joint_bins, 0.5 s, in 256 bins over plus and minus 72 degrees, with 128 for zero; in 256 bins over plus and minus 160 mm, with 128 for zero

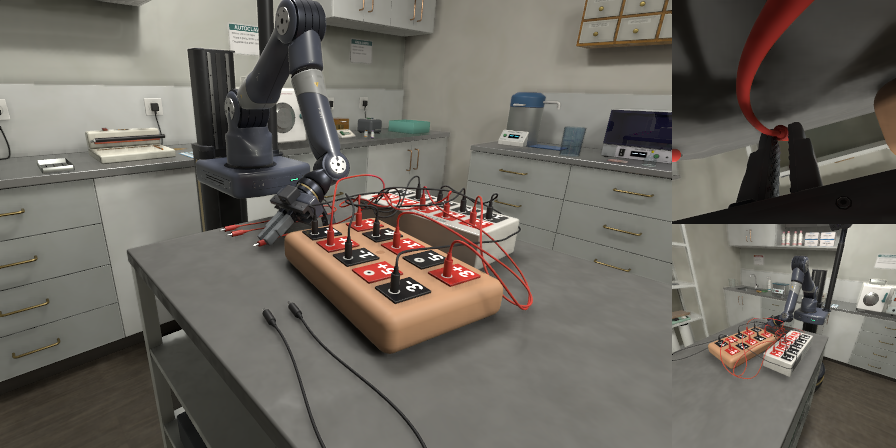R joints 4 61 93 -82 58 -31, 504 -217 874, 7 -85 -53, 100 8 1, 11. Torso joints 549. Base. Camera 1148 -602 1170, -70 63 -34, 66 75 2

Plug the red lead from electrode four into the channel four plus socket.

129 101 134 157 125 121 0 128 128 128 128
